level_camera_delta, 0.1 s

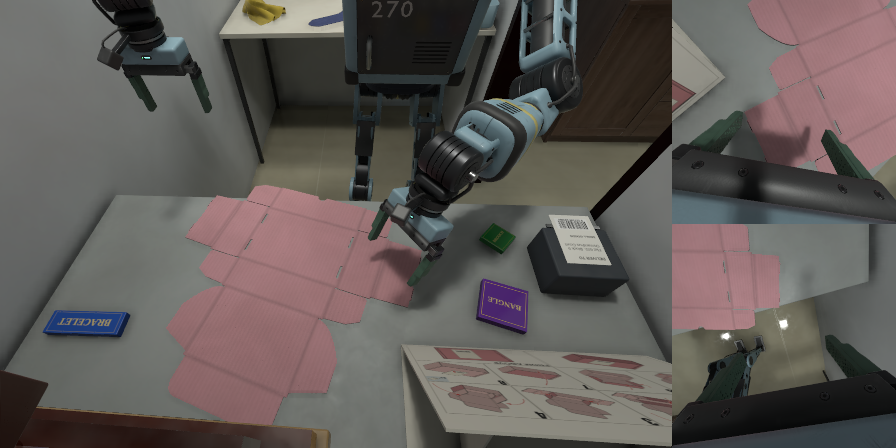R -337 367 589, 0 100 0, -99 0 10, 110. L 86 528 318, -34 91 -24, -53 2 85, 110. Base. Camera 1390, -3 80 60, 100 4 0

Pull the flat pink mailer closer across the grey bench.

R500500500 L500499503503499501500 B500500500
